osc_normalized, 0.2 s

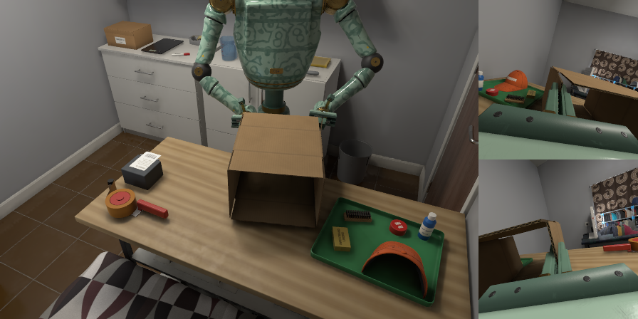R 443 -144 186, 97 -7 23, -8 -100 -1, 3. L 451 171 211, 96 -19 22, -21 -98 6, 3. Base. Camera 1639 -72 919, -80 -6 -60, -5 100 -2

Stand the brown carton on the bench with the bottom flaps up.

[-0.002, -0.004, 0.088, 0.003, -0.011, 0.011, 1.00, -0.011, 0.006, 0.111, 0.006, -0.024, 0.011, 0.99, 0.000, 0.000, 0.000]
